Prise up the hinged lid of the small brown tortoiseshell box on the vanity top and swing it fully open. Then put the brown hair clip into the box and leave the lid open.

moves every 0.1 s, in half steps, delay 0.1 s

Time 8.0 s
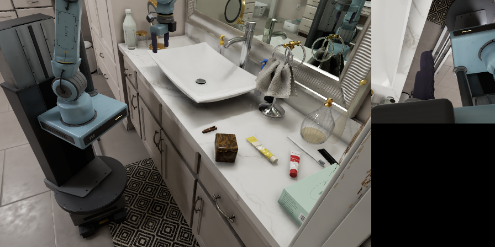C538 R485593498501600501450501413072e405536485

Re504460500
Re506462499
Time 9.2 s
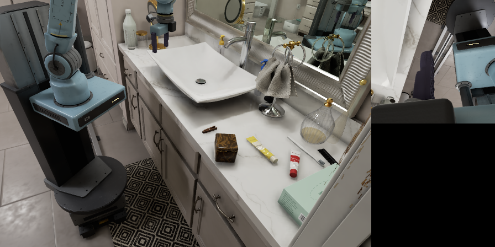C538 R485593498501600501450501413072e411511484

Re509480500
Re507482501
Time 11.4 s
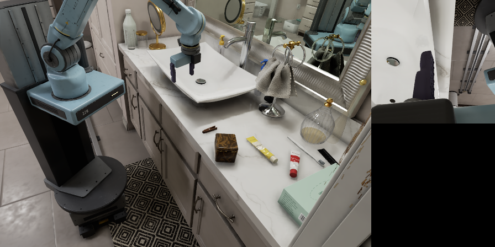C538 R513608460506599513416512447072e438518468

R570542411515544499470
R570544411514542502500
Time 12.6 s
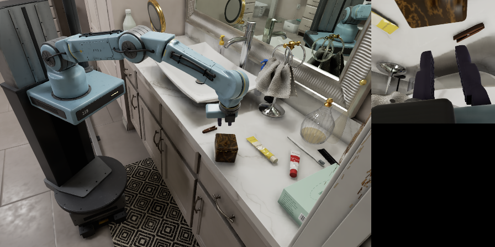C538 R546633419514595529401513507024e467571440

hold
R504506505494500501500
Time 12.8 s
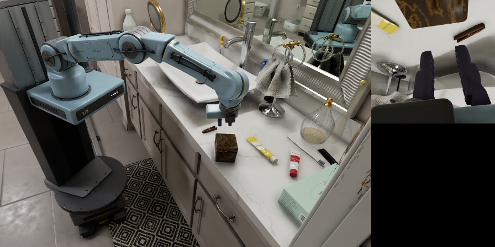C538 R546633419515595529401513507024e467572440

R507514510486500502500
R509522514476498505500
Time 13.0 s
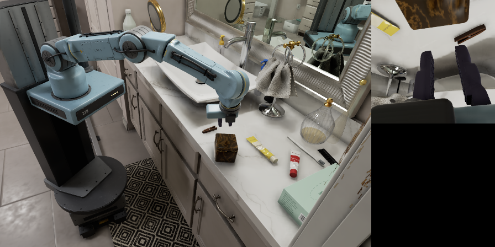C538 R547634420514596526401513506024e467571440

R508526512469498506500
R506528508469500506500
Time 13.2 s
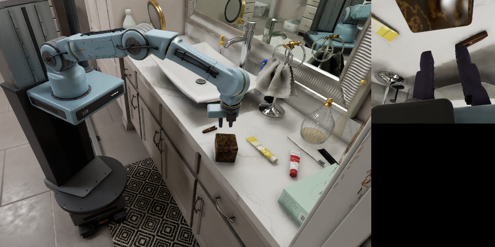C538 R548637421512598516401511504024e468570444

R503530505473500504500
R502528504483500502500
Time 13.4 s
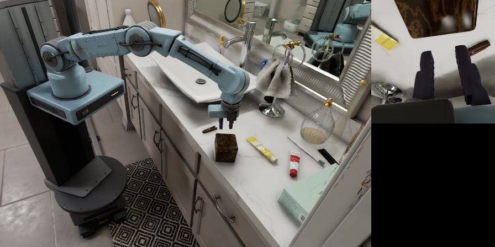C538 R548640422510599505401510503024e470570449

R500526500492500502497
R499524498
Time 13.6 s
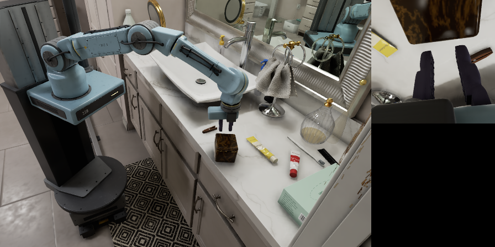C538 R548643422509600500400509503023e471569452

R499520498
R496512497
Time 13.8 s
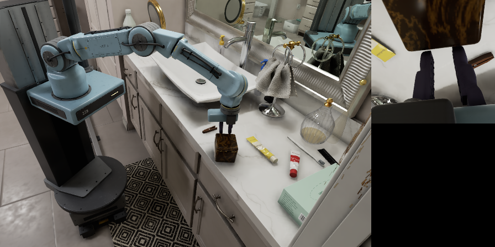C538 R548646422509600499400509503021e472571452

R494508496
hold
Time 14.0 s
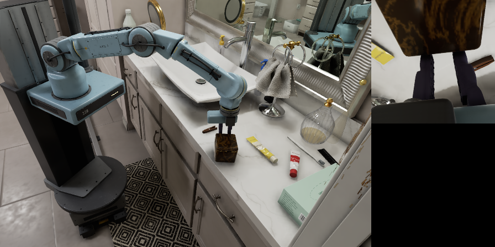C538 R548647422509600499400509503021e472571452

hold
hold
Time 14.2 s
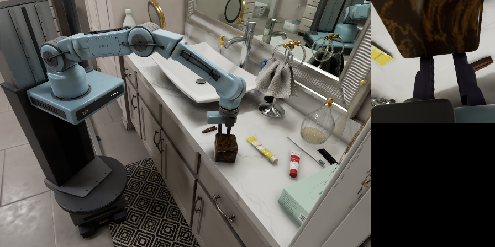C538 R548647421509600499400509503021e472571452

R500500500500500500491
hold
hold
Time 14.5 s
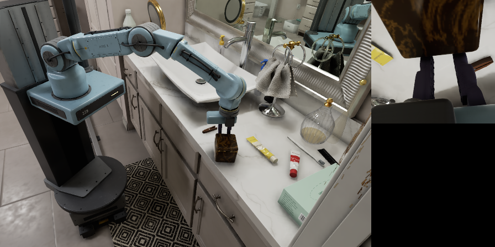C538 R547647421509600499400509503019e472571452

hold
R502494499
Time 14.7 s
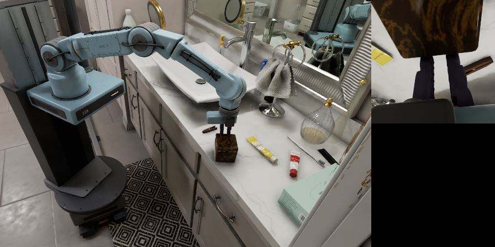C538 R547647421509600499400509503014e472571452

R501486497
R500476496501502497500
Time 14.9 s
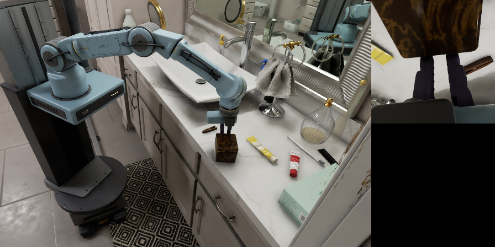C538 R548646421509600499400509503014e472571452

R499466494
R498458487500504500497
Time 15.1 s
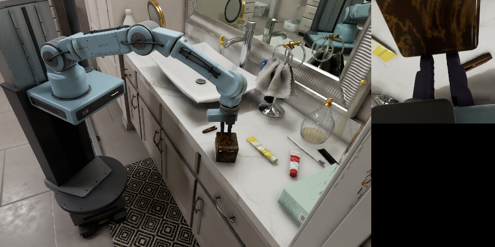C538 R548643421510600500401510504014e471570451

R501450479500504500500
R500452471499504498500
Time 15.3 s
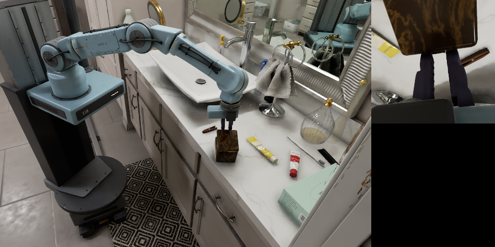C538 R547638419510600500401510505014e470568451

R501454464499506498500
R499464465500506500500
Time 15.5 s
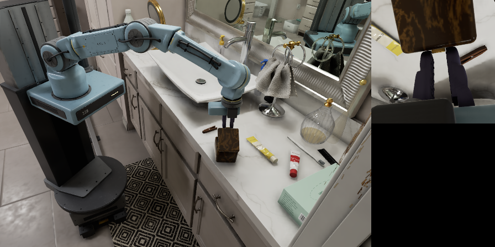C538 R547633416510599499401510507014e470567450

R500478473501504502500
R501488484500504500512
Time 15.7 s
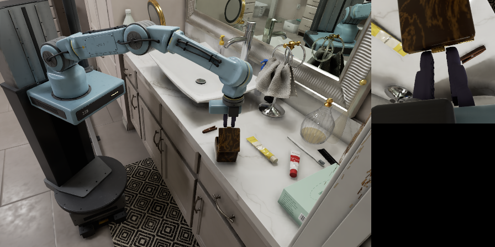C538 R547629412510600499401510509014e469568448

R501496493
R499498498500500500500
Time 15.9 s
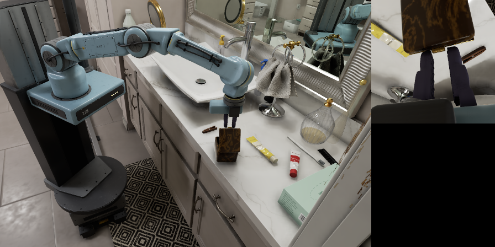C538 R547628411510599499401510510020e469570446

hold
R503502505497498499500
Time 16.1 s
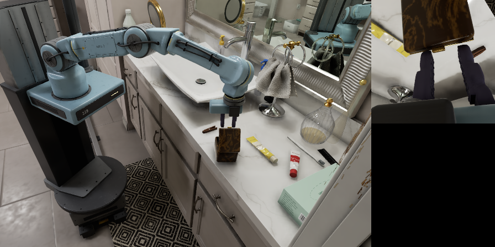C538 R547628411510600499401510510026e469570446

R505502515493496495500
R506508517491496491500
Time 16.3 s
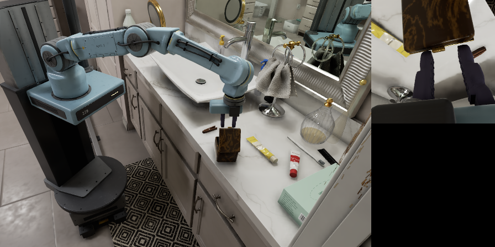C538 R548629411511599498401511509026e469570447

R504518509489494490500
R503518496489494490500
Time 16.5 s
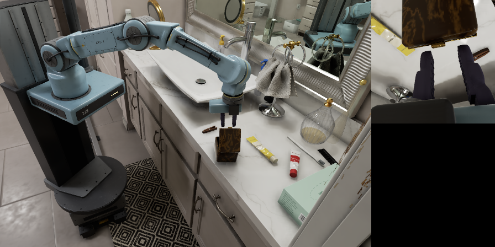C538 R548630413514599494401515507026e469565449

R500506482489494492500
R498492468
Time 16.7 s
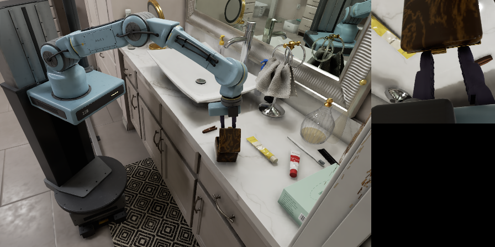C538 R549632412518598490402519504026e468562451

R497488457499500498500
R500488453
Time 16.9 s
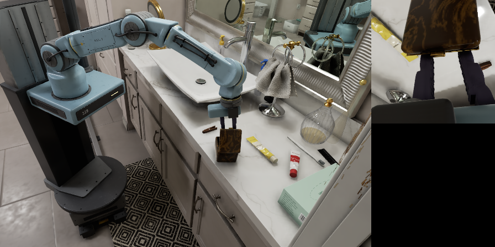C538 R548630408519597489402520503026e467562449

R500490453
R499494461
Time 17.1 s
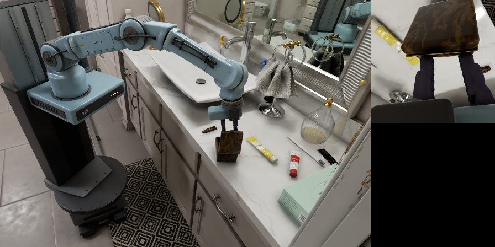C538 R548629403520597489402520503026e467564446

R499498470
R500500482
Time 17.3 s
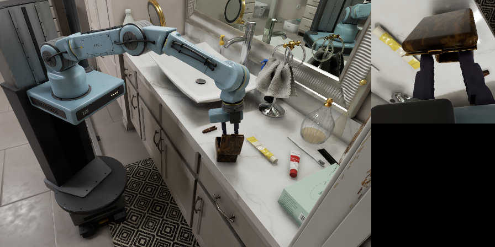C538 R548628399520597489402520503026e467567443

hold
hold
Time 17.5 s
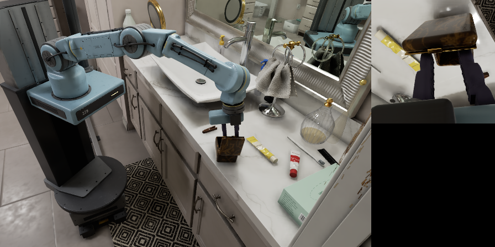C538 R548629398520597489402520503026e467569442

hold
R501496506
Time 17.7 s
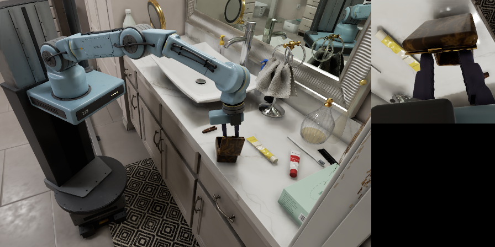C538 R548629398520597489402520503026e467570442

R500488513500498500500
R494474520498490501500
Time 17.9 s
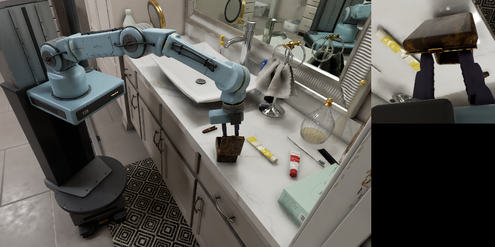C538 R548628398520597489402520503026e467569442

R487464528498478501500
R475468545497462504500
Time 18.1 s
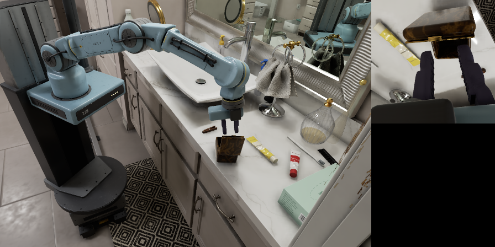C538 R547625401520597489402520497026e466565444

R464482559495444504500
R461498567495430503500
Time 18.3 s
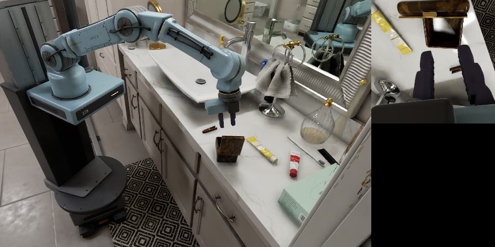C538 R544622406520598491404518480026e464557446

R461512567493422503500
R464524564492420502500
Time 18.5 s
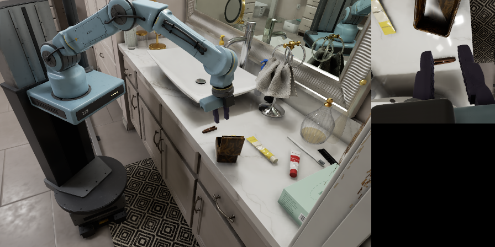C538 R540622414521598495413517454026e460548448

R468530558494420501504
R467534551493420499500
